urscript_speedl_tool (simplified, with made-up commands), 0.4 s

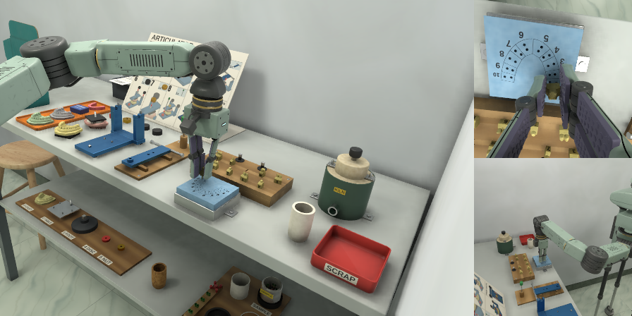R -37 390 732, 0 100 0, -90 0 45, 14. Base. Camera 461, 5 43 90, 99 -10 0

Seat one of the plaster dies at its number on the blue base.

speedl(in_tool([0.000, 0.000, 0.013, -0.03, -0.03, 0.00]), a=5)
rq_move(237)
set_base([0.000, 0.000, 0.000])
